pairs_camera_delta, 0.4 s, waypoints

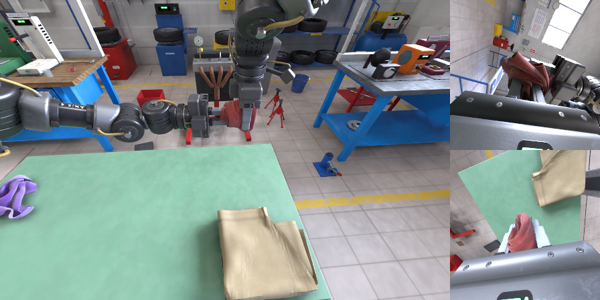R 56 -82 483, 0 71 71, 0 71 -71, 33. L 28 -92 470, 100 -1 1, 0 -78 -63, 15. Base. Head 0 45. Camera 1509, 0 -71 -71

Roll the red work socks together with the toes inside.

R: position x=+0 y=-1 z=+0 rotation rx=+0.0 ry=+0.2 rz=+0.6 grip=-1 | L: position x=-4 y=+2 z=-1 rotation rx=+0.1 ry=+0.5 rz=+0.5 grip=-1 | base forward=+0 left=+0 turn_left=+0.0
